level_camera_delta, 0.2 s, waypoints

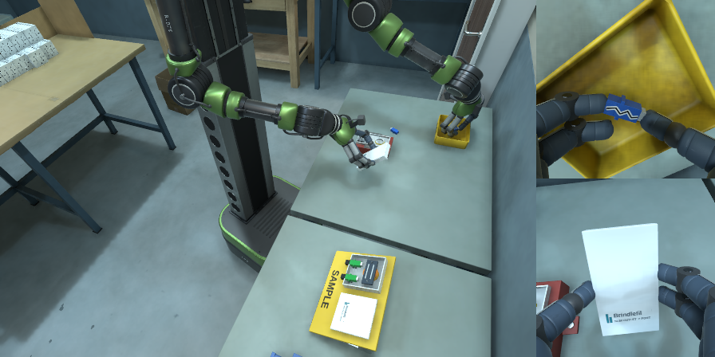R 238 683 679, 69 64 -33, -42 0 -91, 51, tips 0 -34 145, 12 34 147, -12 34 146. L 572 764 839, -1 100 0, 90 1 43, 23, tips 0 20 129, 12 -22 131, -12 -17 129. Base. Camera 781, -8 74 67, 99 11 0

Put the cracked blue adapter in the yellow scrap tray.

R500500500500500500485t500532490i500472492m500472493 L500505500500500500485t500497499i500505498m500500500 B500500500
